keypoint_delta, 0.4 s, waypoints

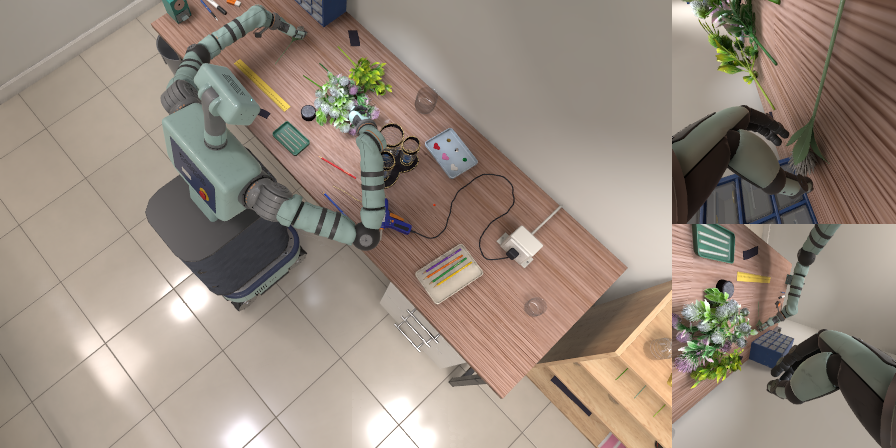R 111 1432 870, 45 57 68, -83 0 55, 4, tips 13 31 104, 18 47 105, 3 47 105. L -143 1715 1430, 39 71 59, -84 0 54, 54, tips 13 -6 105, 18 -73 105, 3 -72 105. Base. Camera 1753, 1 95 32, 100 -1 0

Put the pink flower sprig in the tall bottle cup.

R500500500503500497496500502t499500500i500500500m500500501 L511519516495500502503500498t500500500i500500500m500500500 B500500500
